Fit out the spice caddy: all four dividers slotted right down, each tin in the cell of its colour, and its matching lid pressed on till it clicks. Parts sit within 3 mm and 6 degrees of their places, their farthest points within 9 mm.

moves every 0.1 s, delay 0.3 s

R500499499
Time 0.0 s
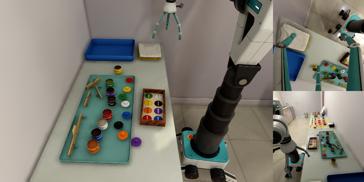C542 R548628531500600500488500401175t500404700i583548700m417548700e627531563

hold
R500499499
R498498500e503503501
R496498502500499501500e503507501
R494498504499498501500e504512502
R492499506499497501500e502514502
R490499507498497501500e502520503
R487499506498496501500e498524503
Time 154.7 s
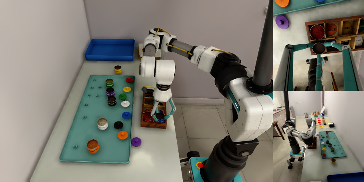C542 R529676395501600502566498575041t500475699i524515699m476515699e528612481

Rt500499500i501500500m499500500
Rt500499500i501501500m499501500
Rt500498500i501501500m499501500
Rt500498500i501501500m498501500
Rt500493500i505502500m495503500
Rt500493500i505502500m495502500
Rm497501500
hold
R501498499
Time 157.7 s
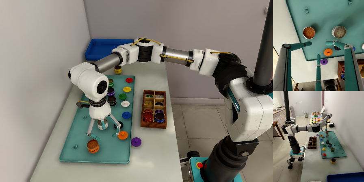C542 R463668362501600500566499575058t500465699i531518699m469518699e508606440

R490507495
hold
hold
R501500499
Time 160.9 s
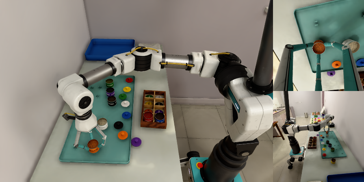C542 R452677355500600500566500575043t500474699i524515699m475515699e505611427

R521451516
R532451526
R543461535501501499500
R550471541
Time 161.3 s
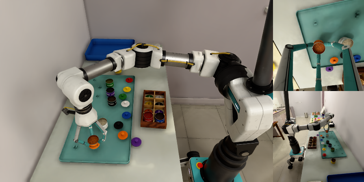C542 R453668357500600500566500575042t500474699i524515699m476515699e506607428

R554483544
R556491545
R557496546e523502557
R557498546
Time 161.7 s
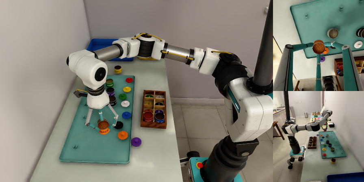C542 R466656368500600500566500575042t500474699i524515699m476515699e509601442

R557499546e531496556
R558499546501500498500e535492554
R558499546e538494553
R558499545e540500551
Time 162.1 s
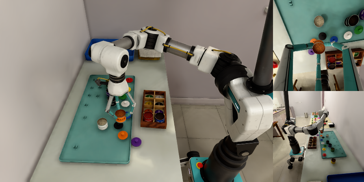C542 R481655381500600500567500575042t500474699i524515699m476515699e516601461

R556501544e541506548
R553503542e543508546
R543507534
R532510525501500499500t500517495i475485491m526486491
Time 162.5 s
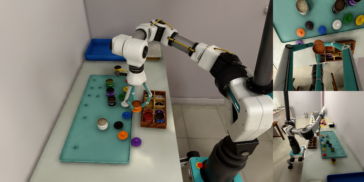C542 R500655397500600501567499575042t500474699i524515699m476515699e527599478

R518510513
R509508505
hold
hold
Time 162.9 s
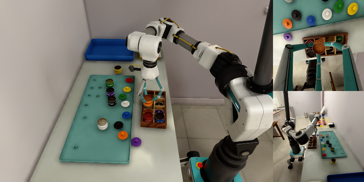C542 R515658410501600501566499575042t500474698i524515699m476515699e539602491

hold
hold
R500504499
R500510499
R501521499
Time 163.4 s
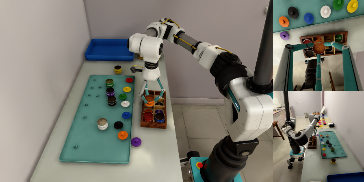C542 R516660411501600501566498575042t500474698i524515699m476515699e541603493

R501530499
R501534499
R501532499
R501525499
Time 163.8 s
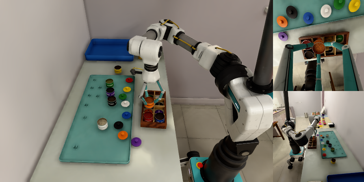C542 R516664411502600502566498575042t500474698i524515699m476515699e541604493

R501517499
R501509499
hold
hold
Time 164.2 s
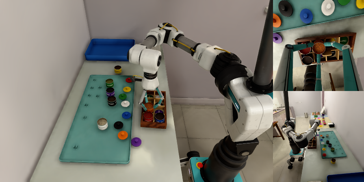C542 R516674411502600502566498575042t500474698i524515699m476515699e541609493

hold
Rt500512497i480489494m520489494
Rt500504499i493496498m507496498
Rt500499500i501500500m499500500
Rt500499500i501501500m499501500
Rt500499500i501501500m499501500
Rt500498500i502501500m499501500
Rt500494500i505502500m495503500
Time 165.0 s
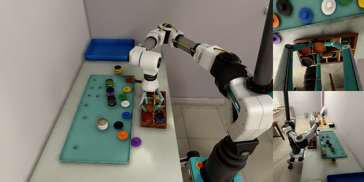C542 R516676411501600501566498575046t500472699i526516700m474516699e541610494

Rt500493500
Rt500495501m497501500
hold
R501498499
R501493499
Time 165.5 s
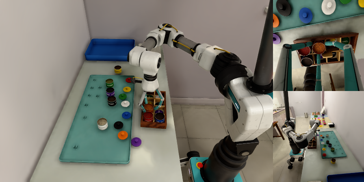C542 R516676411501600501566498575056t500466699i530518700m470518699e541610494

R500486498
R494480496
R485478492e492489493
R469481486e483489485
R455487481
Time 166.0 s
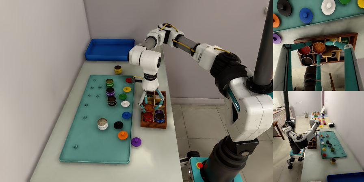C542 R516674411501600501566498575059t500464700i531518700m469518699e541610494

R443492477500500501500
R438496475
R436498474
R436499473499500501500
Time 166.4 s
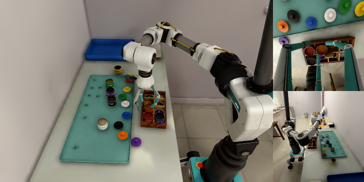C542 R508668407502600501566498575059t500464700i531518700m469518699e536606489

R436499473
R436499474499500502500e473498460
R437500474e474497458
R440502475
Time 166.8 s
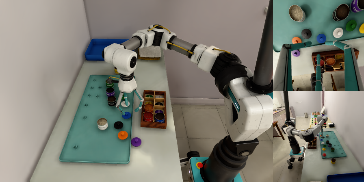C542 R490668400502600501566498575059t500464700i531518700m469518699e525606477

R451506480
R464509485
R480509491
R491507495
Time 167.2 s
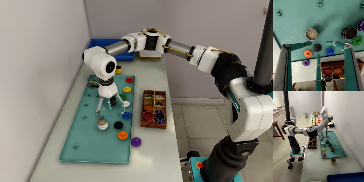C542 R467668391501600500566499575059t500464700i531518700m469518699e517605463

hold
hold
hold
hold
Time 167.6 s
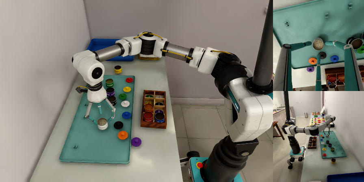C542 R458671387501600500567499575059t500464700i531518700m469518699e513606456

hold
R501502499t500499500m499500500
R501506499
R501511500
R501513500
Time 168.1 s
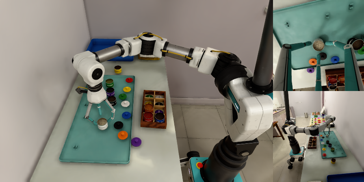C542 R457672387500600500567500575059t500464700i531518700m469518699e513607456

R501512500
R501509499
hold
R501502499
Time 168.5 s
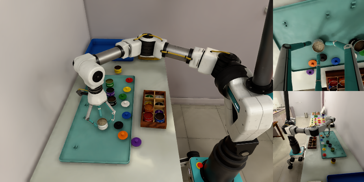C542 R457675387500600500567500575060t500463700i531518700m469518699e513608456

hold
hold
hold
Rt500503500i498499500m502499500
